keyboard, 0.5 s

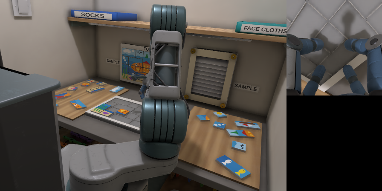R 68 397 878, -1 100 0, 52 1 86, 59, tips 0 -40 157, 39 0 158, 0 39 157, -39 0 158. Base. Camera 455, 2 37 93, 100 -6 0

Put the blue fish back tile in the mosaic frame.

> d147 f1 s9 q24
